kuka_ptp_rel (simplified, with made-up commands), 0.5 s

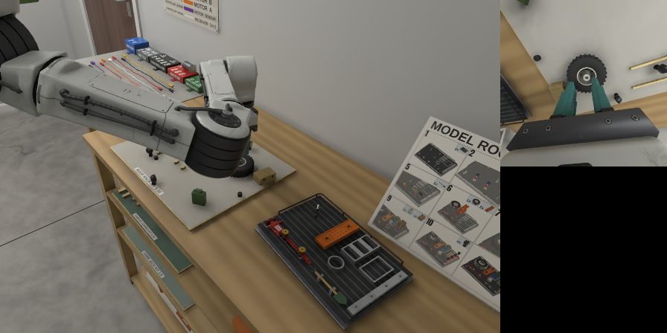R joints 56 72 -99 113 70 -90 69, 813 -41 91, 0 -1 -100, 18 98 -1, 30. Torso joints 469. Base. Camera 270 -661 649, 55 58 -60, 74 -67 3

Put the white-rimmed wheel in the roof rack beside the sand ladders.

PTP_REL {A1 -0.63, A2 -0.67, A3 -0.51, A4 -0.24, A5 -0.81, A6 0.23, A7 0.58}
